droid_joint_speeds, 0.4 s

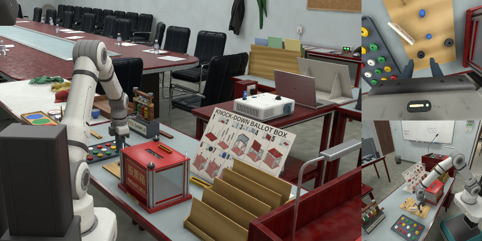R joints 7 31 104 0 45 54, 580 -67 83, 0 0 -100, -87 -48 1, 42. Torso joints 447. Base. Camera -964 -350 755, 95 1 -32, 2 -100 2

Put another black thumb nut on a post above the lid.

[0.01, 0.06, 0.02, 0.03, -0.07, -0.14, 0.62, 0.000, 0.000, 0.000, 0.000]
